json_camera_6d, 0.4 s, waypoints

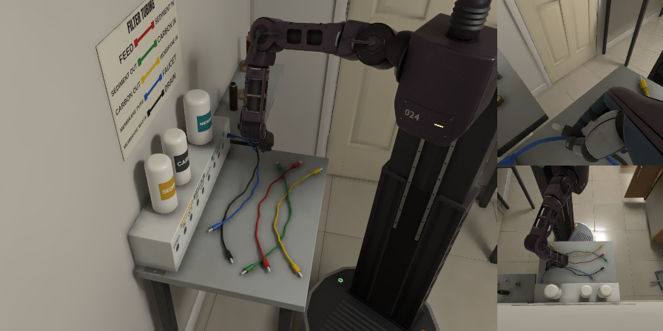R 23 -79 1492, -43 21 88, 90 6 43, 3, tips 13 28 104, 13 50 105, 6 38 53, -9 35 47, -18 35 43. Base. Camera 1851, 0 -75 -67
{"arm": {"position": [0.023, -0.079, 1.492], "rotation": [-0.038, -0.977, 0.212, 0.902, 0.058, 0.428], "gripper": 0.003, "thumb": [0.013, 0.028, 0.104], "index": [0.013, 0.050, 0.105], "middle": [0.006, 0.038, 0.053], "ring": [-0.009, 0.035, 0.047], "little": [-0.018, 0.035, 0.043]}, "base": [0.000, 0.000, 0.000]}

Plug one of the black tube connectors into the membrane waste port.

{"arm": {"position": [0.011, -0.076, 1.488], "rotation": [-0.393, -0.904, 0.168, 0.751, -0.210, 0.626], "gripper": 0.000, "thumb": [0.016, 0.054, 0.093], "index": [0.017, 0.026, 0.093], "middle": [0.006, 0.038, 0.053], "ring": [-0.009, 0.035, 0.047], "little": [-0.018, 0.035, 0.043]}, "base": [0.000, 0.000, 0.001]}
